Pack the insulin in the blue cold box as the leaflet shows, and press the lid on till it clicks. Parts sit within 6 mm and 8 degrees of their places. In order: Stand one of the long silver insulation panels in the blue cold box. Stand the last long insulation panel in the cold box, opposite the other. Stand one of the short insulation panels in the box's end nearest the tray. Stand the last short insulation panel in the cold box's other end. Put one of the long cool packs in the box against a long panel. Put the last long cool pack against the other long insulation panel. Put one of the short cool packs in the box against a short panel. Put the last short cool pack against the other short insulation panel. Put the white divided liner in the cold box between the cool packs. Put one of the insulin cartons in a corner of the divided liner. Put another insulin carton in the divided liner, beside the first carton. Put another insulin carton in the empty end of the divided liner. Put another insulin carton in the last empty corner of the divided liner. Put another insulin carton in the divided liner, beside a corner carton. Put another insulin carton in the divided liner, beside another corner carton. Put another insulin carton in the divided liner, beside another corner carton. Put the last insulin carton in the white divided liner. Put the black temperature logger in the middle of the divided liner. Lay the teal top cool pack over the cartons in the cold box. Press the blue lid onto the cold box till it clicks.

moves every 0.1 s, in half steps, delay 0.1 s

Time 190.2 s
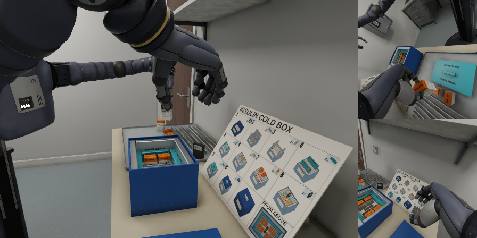C516 R502516339502588547585474546044t515517624i521576625m504576625r487576621l473579609e416514328 L486554500520598501535491593010t515471624i515436625m507456564r490458557l478459551e420518557

L502478391505478493500e528476472
L500482390505478493500e536478463
L500484390504478495500e542480454
L500486390504478495500e542474448
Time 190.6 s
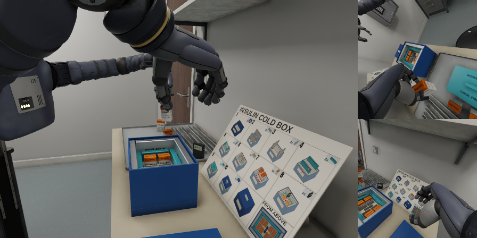C516 R502516339502588547585474546044t515517624i521576625m504576625r487576621l473579609e416514328 L487550476524597509519487597011t515471624i515436625m507455563r490458556l478459551e428514550

L503490389505478493500
L501494389507478494500
L501496389507478494500
L502500391506478496500e541472411
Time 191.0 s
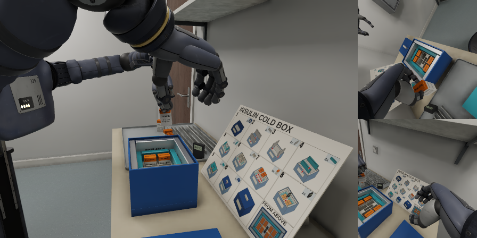C516 R502516339502588547585474546044t515517624i521576625m504576625r487576621l473579609e416514328 L487548452525595518502481598011t515471624i515436625m507455563r490458556l478459551e438508536

L502508391506478496500e535470406
L501516393506480496500
L499526403506482496500
L501538416506482496500
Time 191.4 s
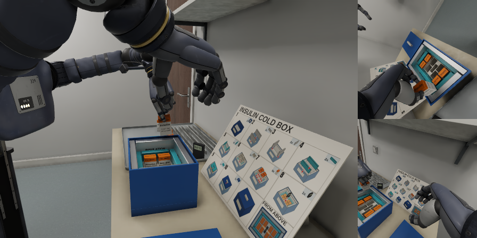C516 R502516339502588547585474546044t515517624i521576625m504576625r487576621l473579609e416514328 L488550428524593527486476596011t515471624i515436625m507455563r490458556l478459551e446502515

L501552436503486497500
L502556458501492498500e509516454
L500548478501496498500
L500530494
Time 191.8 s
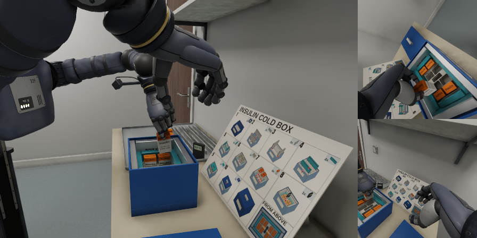C516 R503516339502588547585474546044t515517624i521576625m504576625r487576621l473579609e416514328 L488561416523592531476474594011t515471624i515436625m507455563r490458556l478459551e449504500

L500514500
L497504501
hold
hold
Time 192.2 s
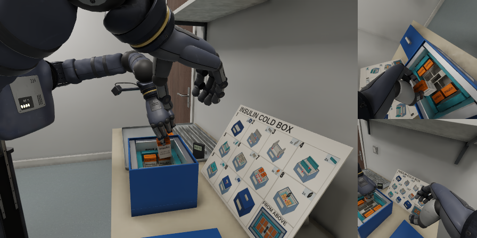C516 R502516339502588547585474546044t515517624i521576625m504576625r487576621l473579609e416514328 L488564415523592532476474594011t515471624i515436625m507455563r490458556l478459551e450506498

hold
L499514502501502498500
L499530502501502496500
L500534504
L502528507
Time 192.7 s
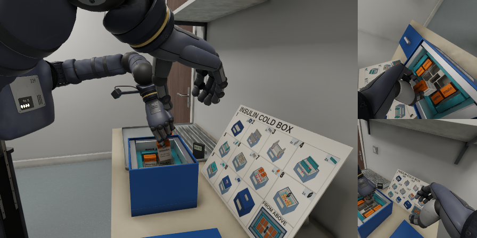C516 R502516339502588547585474546044t515517624i521576625m504576625r487576621l473579609e416514328 L488567415525592532477474594011t515471624i515436625m507455563r490458556l478459551e450508499

L500520504
L499514502
L497510497
L494510493
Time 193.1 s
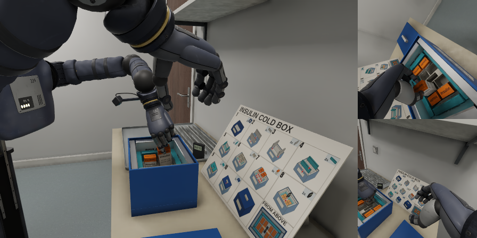C516 R502516339502588547585474546044t515517624i521576625m504576625r487576621l473579609e416514328 L488572416525591532477474594011t515471624i515436625m507455563r490458556l478459551e450510499

L494510493
L495510496498500499500
L500508504490500503500
L505508515483500506500
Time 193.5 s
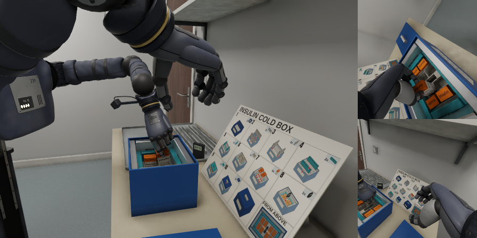C516 R502516339502588547585474546044t515517624i521576625m504576625r487576621l473579609e416514328 L487575415525592531476474594011t515471624i515436625m507455563r490458556l478459551e451511498

L506504513
hold
hold
hold
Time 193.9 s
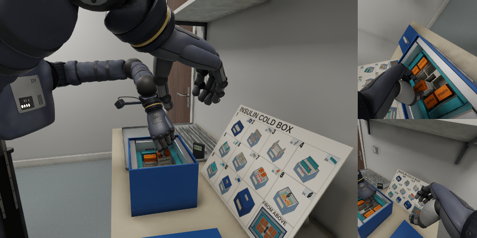C516 R503516340502588547585474546044t515517624i521576625m504576625r487576621l473579609e416514328 L488576417523594524477481595011t515471624i515436625m507455563r490458556l478459551e450514503

hold
L503510514483500506500e497512531
L508520524470500512500e491534561
L509524527470500510500
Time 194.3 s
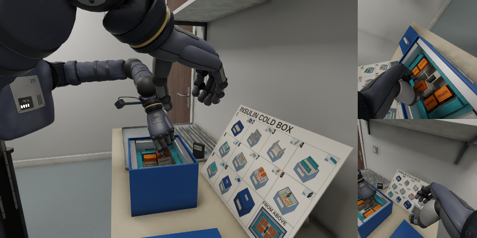C516 R502516339502588547585474546044t515517624i521576625m504576625r487576621l473579609e416514328 L488577417521596520477485596011t515471624i515436625m507455563r490458556l478459551e450515506

L505522519478500506500t502493498i501507498
L502514507490500505500t500497500i500503500
L498506499497500501500t500501500i500499500
Lt500502500i500498500
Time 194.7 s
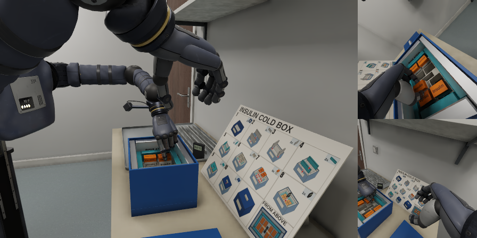C516 R503516340502588547585474546044t515517624i521576625m504576625r487576621l473579609e416514328 L489581421515599504478500597011t515471624i515435625m507455563r490458556l478459551e448522515

Lt500503500i500497500
L501502503t501503500i500497500
hold
Lt501504500
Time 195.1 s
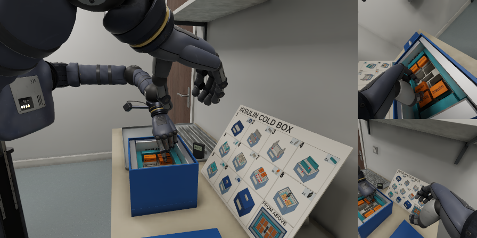C516 R502516339502588547585474546044t515517624i521576625m504576625r487576621l473579609e416514328 L489581420516599503478500598014t514473624i515432626m507455563r490458556l478459551e448523515

hold
hold
L499498502t500504501
L500478504
L500452511
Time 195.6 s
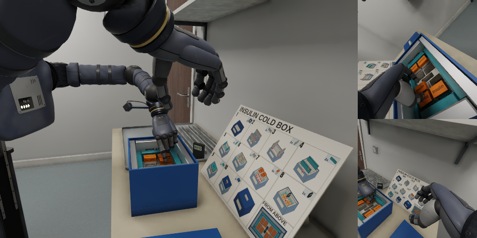C516 R502516339502588547585474546044t515517624i521576625m504576625r487576621l473579609e416514328 L489581420516599504478500598018t515476624i515431626m507455563r490458556l478459551e448522515

L499438530499498502500t501500500i500499500m500501505r500500503l500500503
L499436551499496504500t500499500m500502507r500501504l500501503
L499446573499494504500t500499500i500499500m500502507r500502507l501502506e477476558
L501460591499494504500m500500506r500501504e468480571
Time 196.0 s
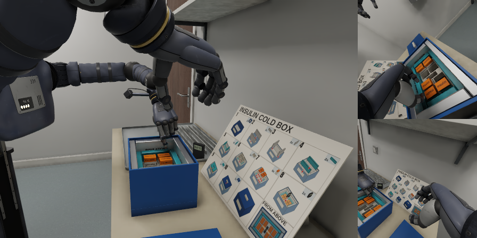C516 R502516339502588547585474546044t515517624i521576625m504576625r487576621l473579609e416514328 L489569427514599503476500597020t515478624i515430626m507456567r490458559l478459553e446518522

L501474601498494506500m500500502r500500503l500500503e463492573
L501484606500494506500m500500502r500500502l500500502e455500577
L503492608500492506500m499500502r500500502l500500502
L502498610500492506500r500500502
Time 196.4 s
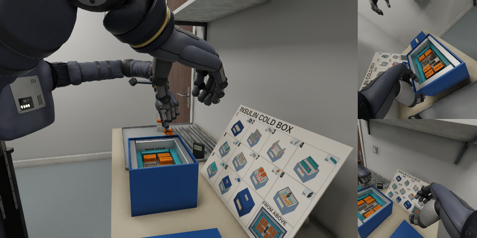C516 R502516339502588547585474546044t515517624i521576625m504576625r487576621l473579609e416514328 L489562448511599503472501596019t515478624i515429626m507457572r490459563l478460558e438515538

L500504610498494506500r500500502
L500510610498494506500m500500501r500501501
L503514608500492506500e448508551
L503516608500492506500e448502544
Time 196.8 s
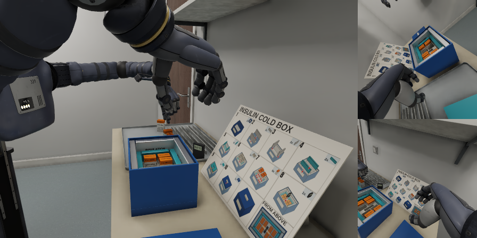C516 R502516339502588547585474546044t515517624i521576625m504576625r487576621l473579609e416514328 L489563473507600501466501594019t515478624i515429626m506457573r490459566l479461559e426519553

L501520606499492504500
L501528606499492504500
L501536601500494506500
L502546593500494506500
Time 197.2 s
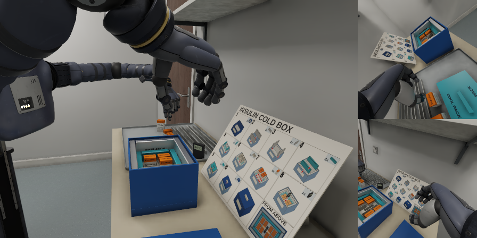C516 R502516339502588547585474546044t515517624i521576625m504576625r487576621l473579609e416514328 L489568497503600501461501592019t515478624i515429626m506457574r490460566l479461559e414521562

L501556574
L501562552499496502500
L500550528
L499532508
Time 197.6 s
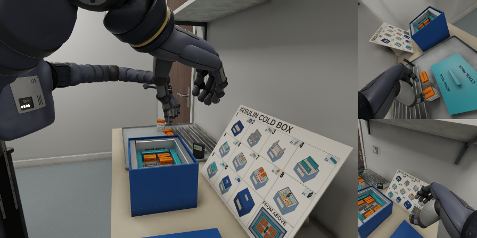C516 R502516339502588547585474546044t515517624i521576625m504576625r487576621l473579609e416514328 L489580513500600500457500590019t515478624i515429626m506457574r490460566l479461559e409524565

L499514502
hold
hold
L497512501500504500500
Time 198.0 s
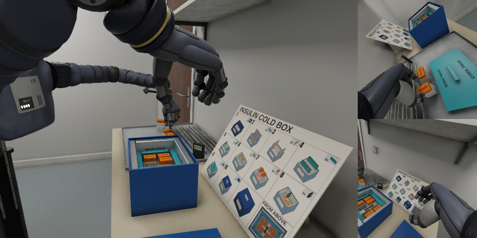C516 R502516339502588547585474546044t515517624i521576625m504576625r487576621l473579609e416514328 L489584515500600500457500590019t515478624i515429626m506457574r490460566l479461559e409526565

L495524502500506500500t500499500i500502500
L496528500500504500500t500494499i500506499m500500499r500500499e505500498
L498522499t500499500i500501500m500499500r500500501
L500512500
